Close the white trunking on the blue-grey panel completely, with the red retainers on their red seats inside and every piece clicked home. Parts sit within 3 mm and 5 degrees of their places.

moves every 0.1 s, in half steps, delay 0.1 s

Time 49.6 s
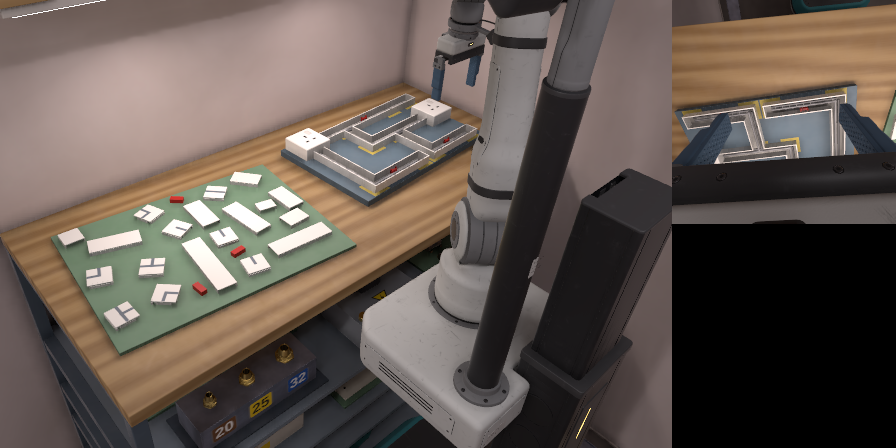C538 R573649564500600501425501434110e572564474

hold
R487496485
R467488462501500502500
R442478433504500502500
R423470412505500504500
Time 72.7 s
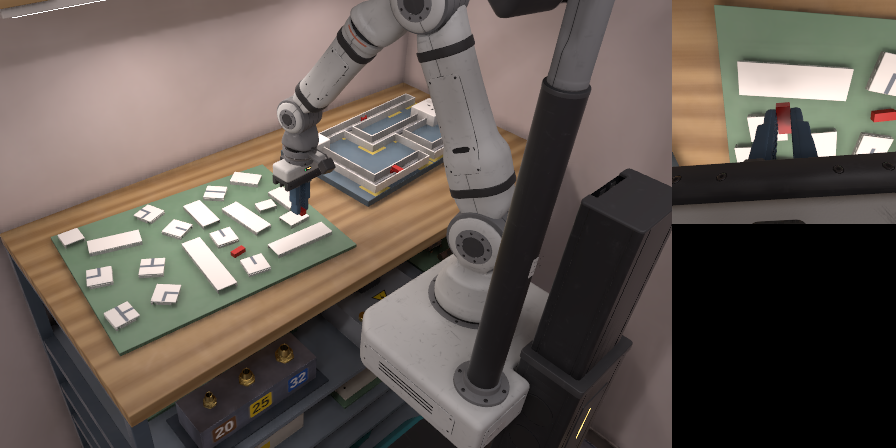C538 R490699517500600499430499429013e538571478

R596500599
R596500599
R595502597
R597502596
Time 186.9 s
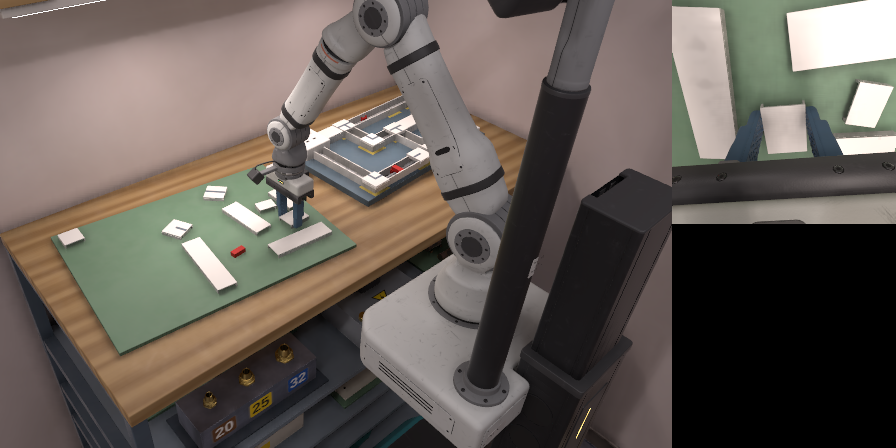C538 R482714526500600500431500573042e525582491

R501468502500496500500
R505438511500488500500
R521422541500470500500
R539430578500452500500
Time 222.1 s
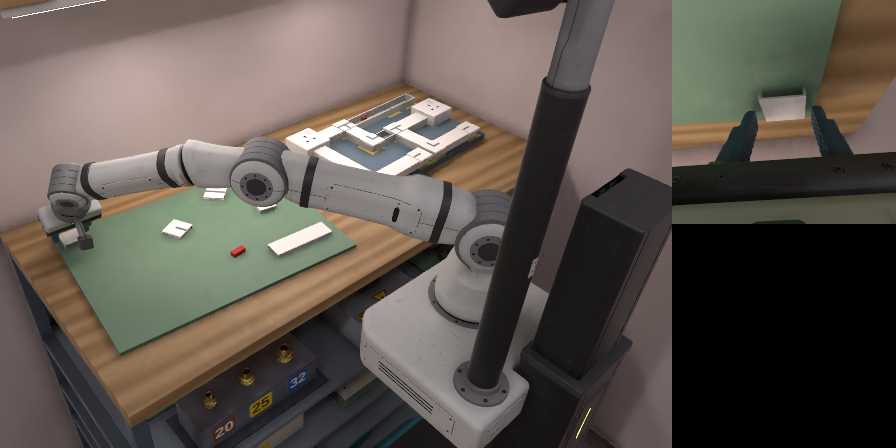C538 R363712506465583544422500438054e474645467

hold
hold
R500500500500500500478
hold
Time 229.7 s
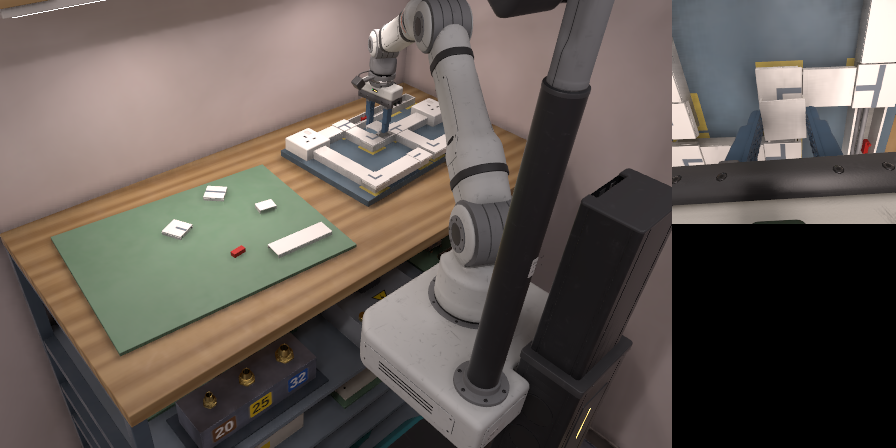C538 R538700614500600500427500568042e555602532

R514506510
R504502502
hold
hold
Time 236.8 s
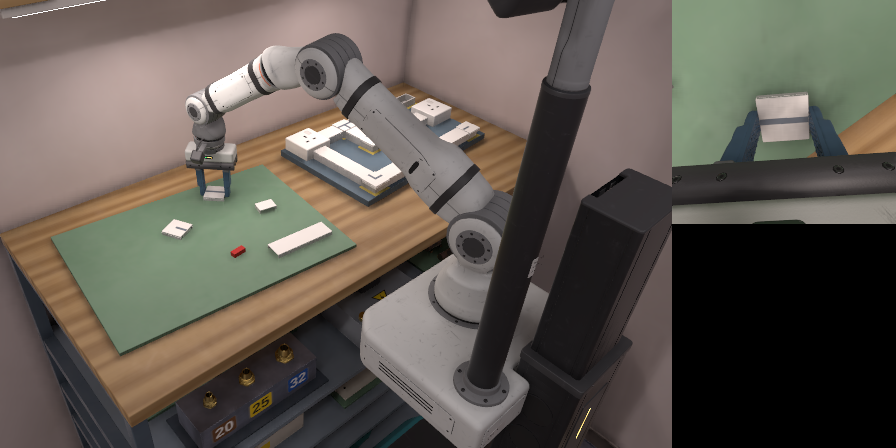C538 R435714551500600500400500506048e501611504

R504440499
R517410496
R537400490
R567414481
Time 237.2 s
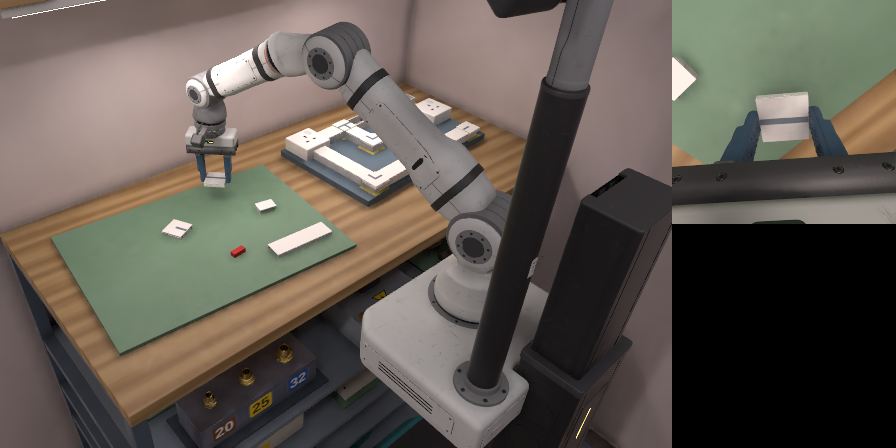C538 R437701551500600500400500506048e504605502

R594440475
R611470471
R616488467
R617498466
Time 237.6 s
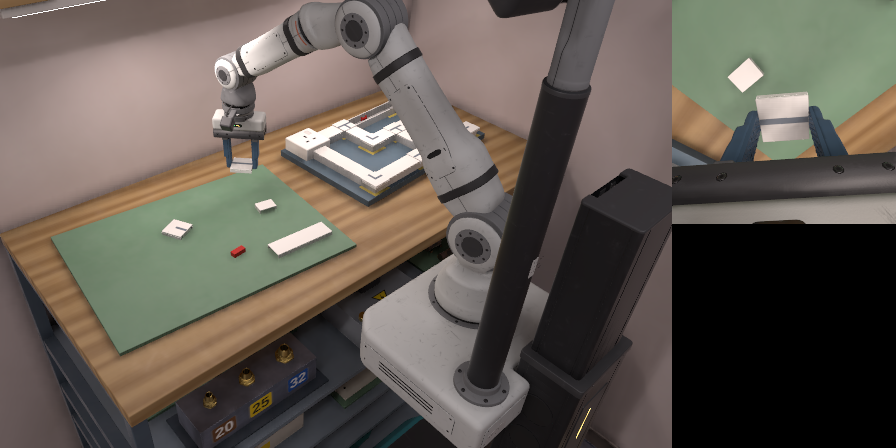C538 R457691545500600500400499506048e518588495

R618498468
R620498467
R618500468
R611500468
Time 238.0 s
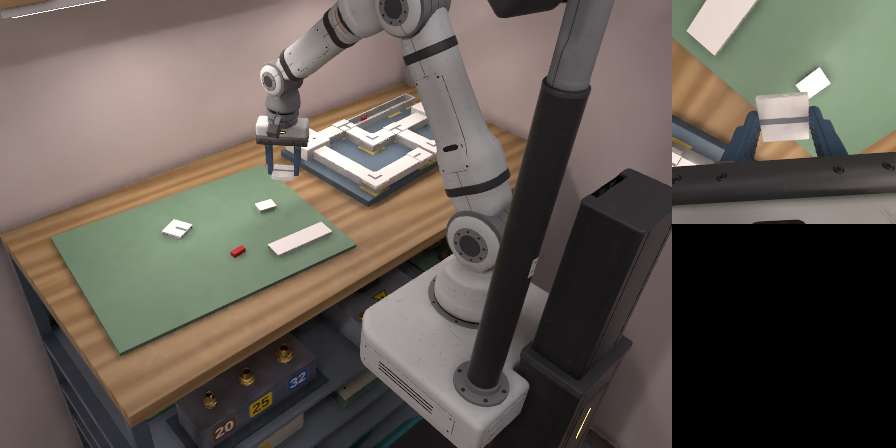C538 R481691539500600500400499506048e533577489

R602500472
R582498478
R561498483
R532500490
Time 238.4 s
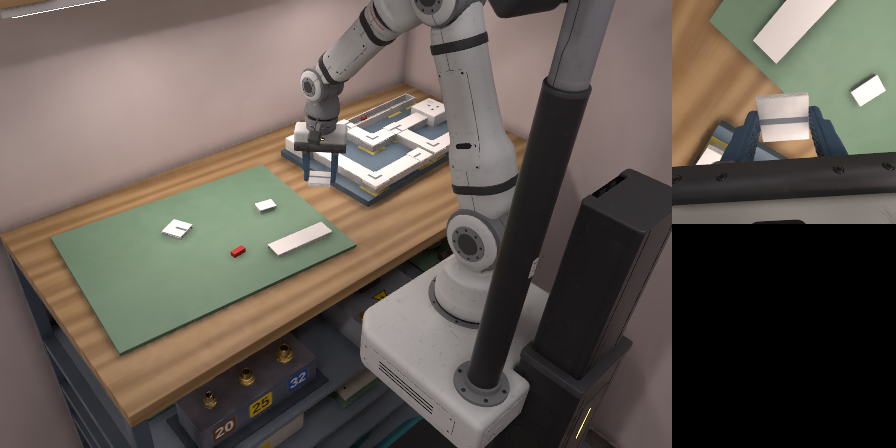C538 R500691533500600500400500506048e545570483

hold
hold
hold
hold
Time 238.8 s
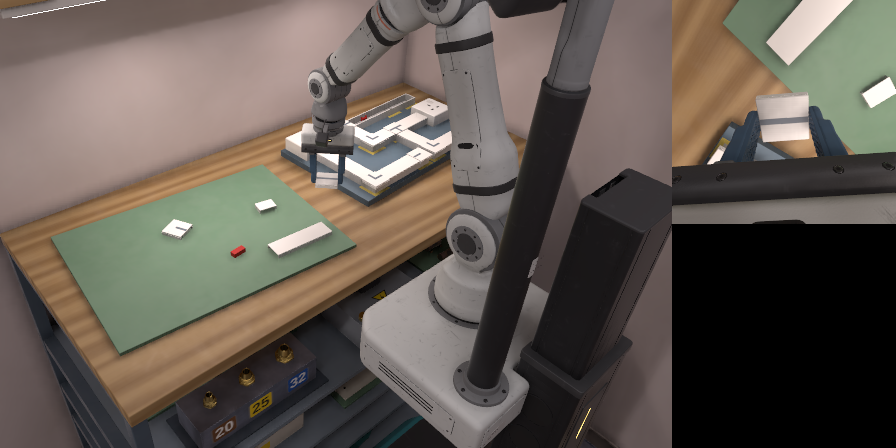C538 R502691532500600500400500506048e547569481

B495500505
B487500514
B477499526
B467499540
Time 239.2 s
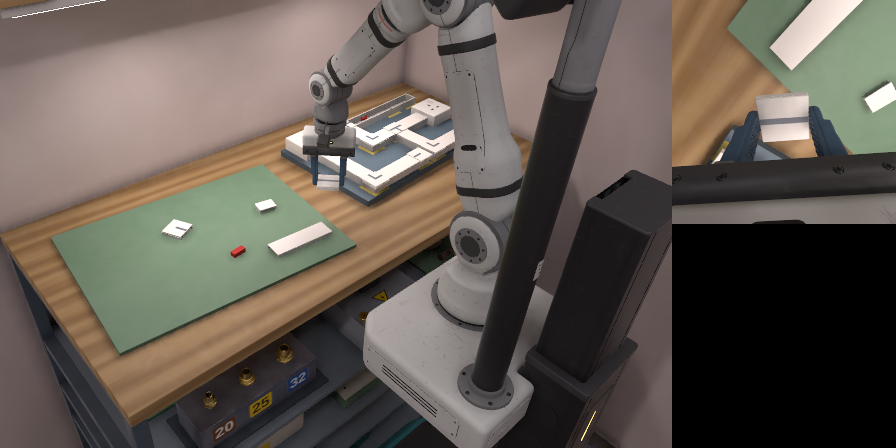C538 R504691529500600500400500505048e549569480

R501498497 B459499551
B452499562
R501500497 B447498573
R501500497 B443497582
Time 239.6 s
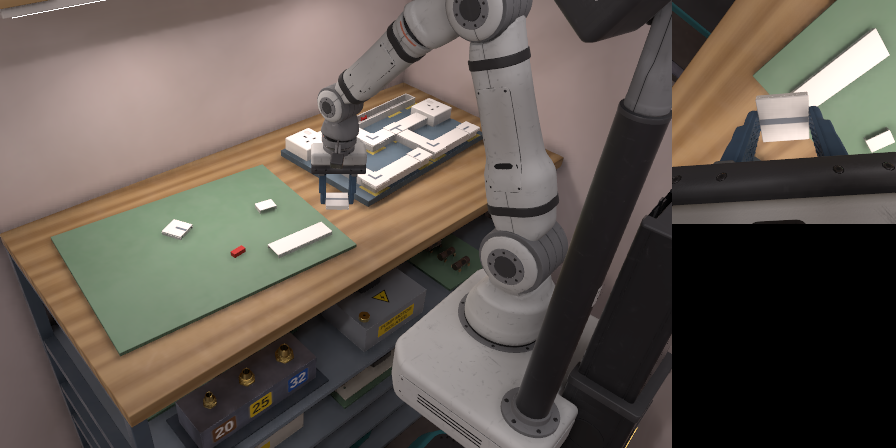C538 R509691510500600500400500496048e557569466

B441497588
B442497592
R499500498 B444496594
B448496590
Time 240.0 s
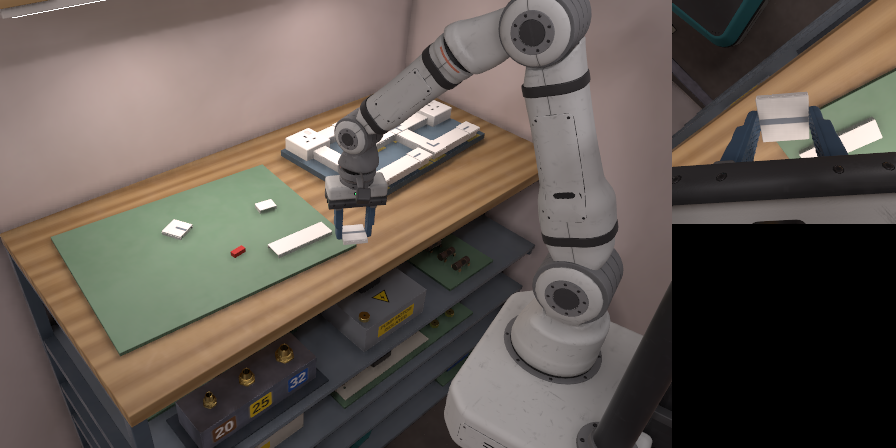C538 R517691481500600500402500481048e571569446

R498500501 B453495584
B460495577
B469495565
R497502502 B478494549
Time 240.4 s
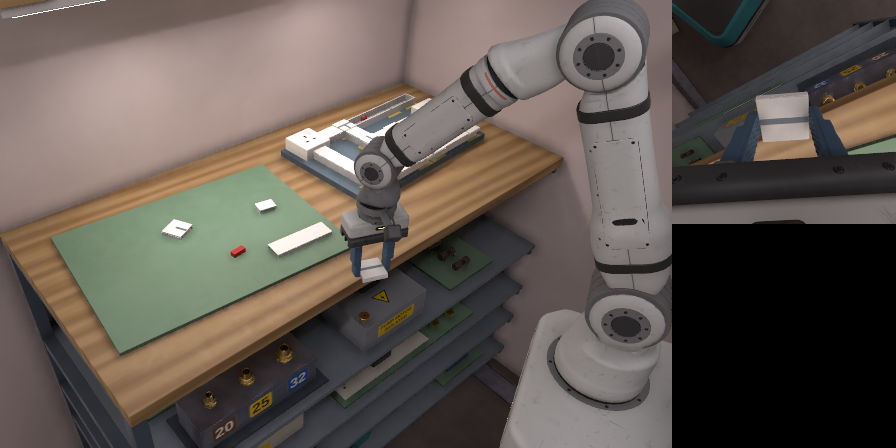C538 R523690455500600500406500466048e584569428

B488494531
R498502504
hold
R502500503
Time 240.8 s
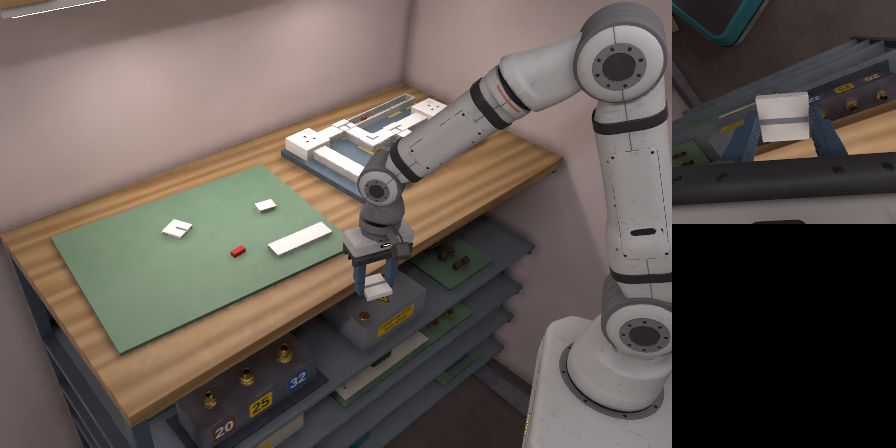C538 R524691447500600500408500460048e587569422

hold
hold
hold
B500500499
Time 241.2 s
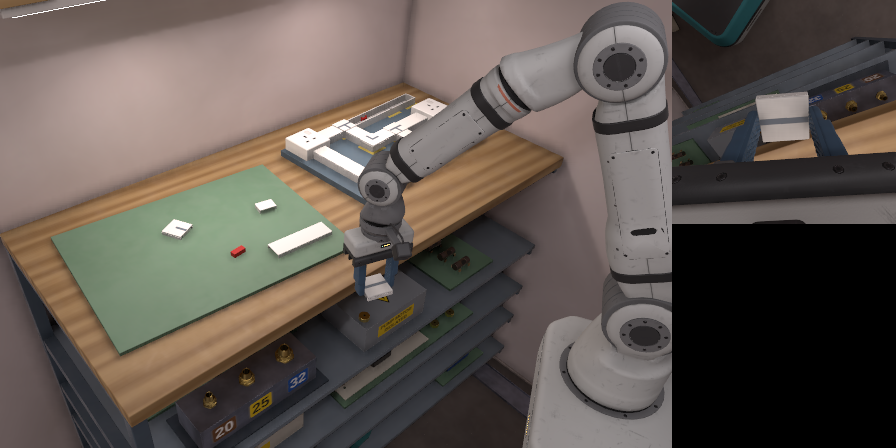C538 R524691447500600500408500460048e587569422

B499500496
B498500489
B498500480
B498500467
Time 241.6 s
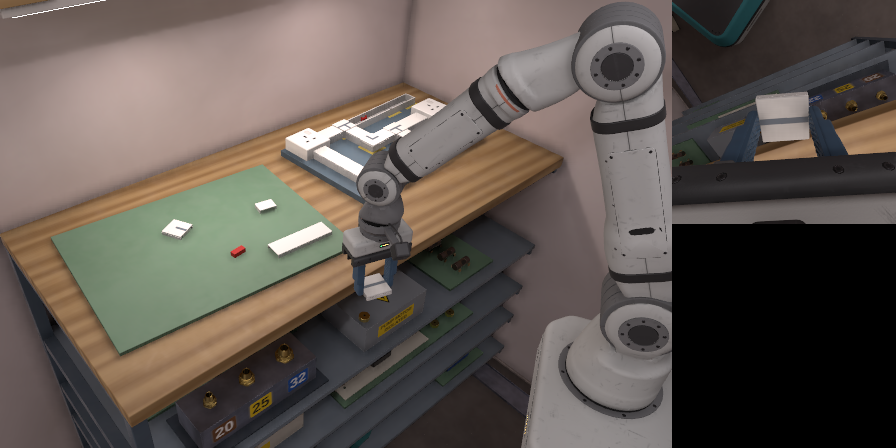C538 R524691447500600500408500460048e587569422

R499500503 B498500456
B498499446
R501500502 B499499438
B499498427
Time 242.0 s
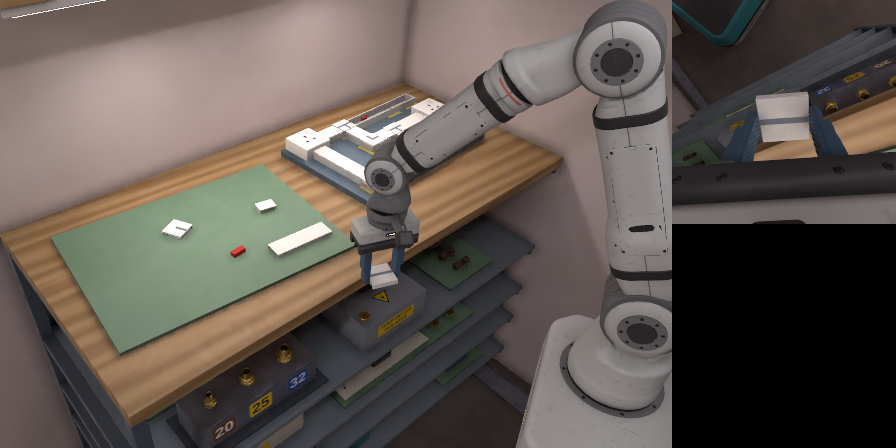C538 R528691456500600500405500468048e588569425

R501500502 B498498418
R501500502 B498497413
B499496406
B499495398
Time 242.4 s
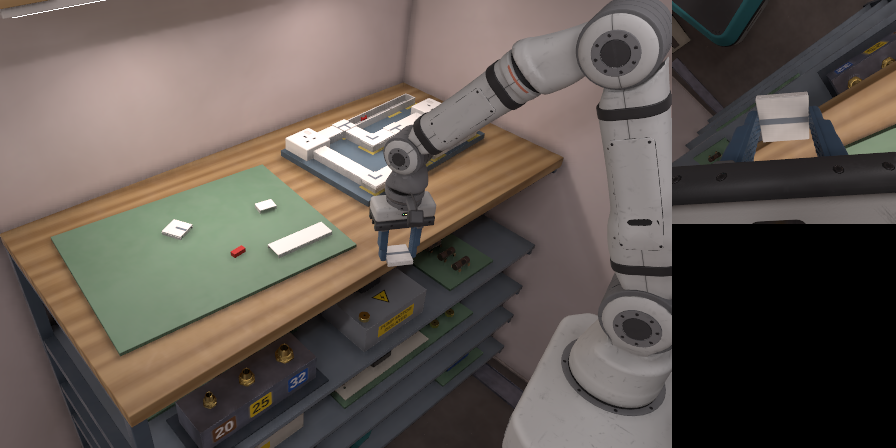C538 R538691472500600500401500483048e592569431

B498496392
R501498497 B497494384
R503498501500502500500 B498491382
B497490376
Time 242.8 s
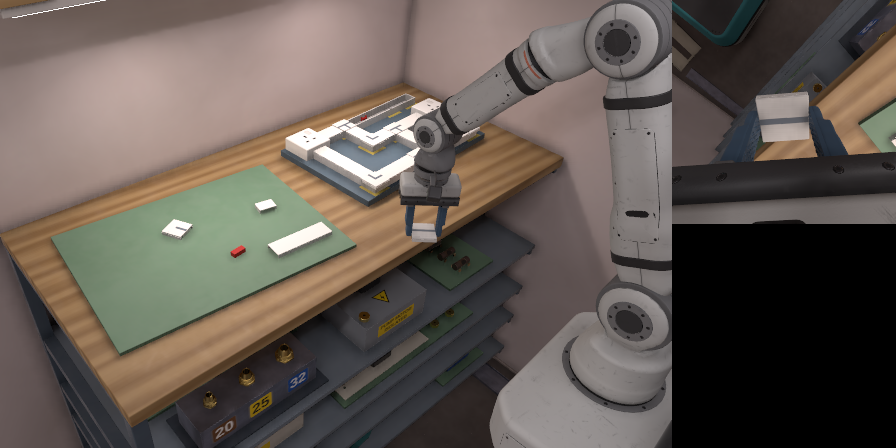C538 R553691490500600500400500504048e598569438

B497490371
R499500498 B498487372
B499485372
B498485371
